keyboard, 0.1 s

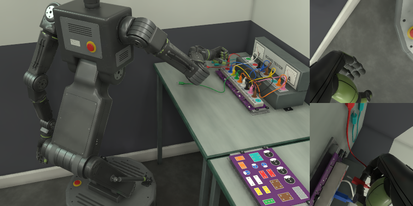R 406 788 1580, 91 29 -29, 30 0 95, 1, tips 19 35 106, 18 57 108, 6 45 62, -10 43 55, -22 42 50. L -608 1230 1278, -7 65 -75, 31 -71 -64, 36, tips 15 -21 124, 21 -72 126, 4 -73 125, -12 -73 122, -27 -75 109. Base. Camera 1668, 0 55 83, 100 1 0

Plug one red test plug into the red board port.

R> f1 k1 x1
